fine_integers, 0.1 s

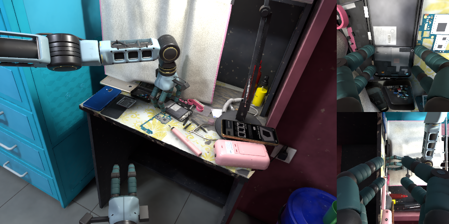R 432 24 47, 17 99 1, -1 0 100, 25, tips 19 -21 131, 19 21 131, -19 21 131, -19 -21 131. L 645 335 25, 10 7 -99, -85 -52 -12, 57, tips 19 39 131, 19 -34 131, -19 -36 131, -19 39 130. Camera 371 -366 560, 30 73 -61, 95 -31 10
43201,2376,4721,1768,21242,21339,2509,1859,-2063,13085,1857,2065,13109,-1857,2067,13109,-1857,-2062,13109,64535,33506,2506,-26406,14841,-772,5650,1856,3862,13119,1857,-3408,13122,-1857,-3566,13128,-1857,3885,13048

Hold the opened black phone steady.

43210,2391,4707,1774,21252,21336,2505,1859,-2077,13089,1857,2051,13123,-1857,2052,13123,-1857,-2043,13122,64472,33524,2140,-26432,14848,-737,5486,1857,3782,13130,1857,-3330,13112,-1857,-3066,13128,-1857,3851,13158
